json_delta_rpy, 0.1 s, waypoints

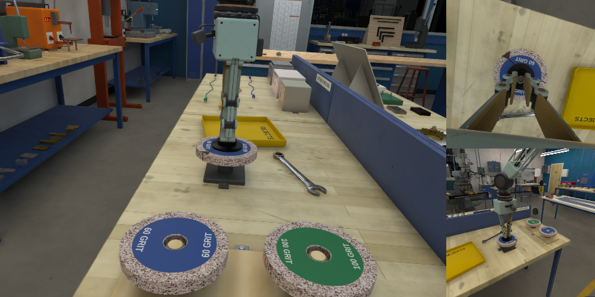R 549 -640 118, 0 0 -100, 99 11 0, 17. Base. Camera -151 -644 358, 92 2 -38, 4 -100 6

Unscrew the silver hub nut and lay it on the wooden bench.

{"arm": {"rotation": {"roll": 0.0, "pitch": 0.0, "yaw": 12.8}, "grip": 0.00}, "base": {"forward": -0.4, "left": 0.0, "turn_left": 0.0}}
